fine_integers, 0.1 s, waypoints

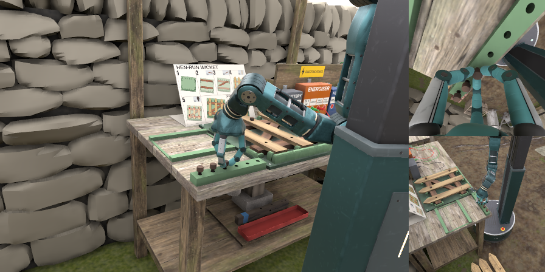R 194 266 38, 0 0 -100, -86 -51 0, 14, tips 0 -14 151, 14 8 152, -13 8 152. Base. Camera -528 431 388, 93 -13 -35, -11 -99 6
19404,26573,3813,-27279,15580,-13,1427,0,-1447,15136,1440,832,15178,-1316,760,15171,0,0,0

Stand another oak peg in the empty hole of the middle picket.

20358,25624,8211,-27278,15579,-14,0,0,-668,14753,135,86,14512,-169,69,14566,-6,-1,-7
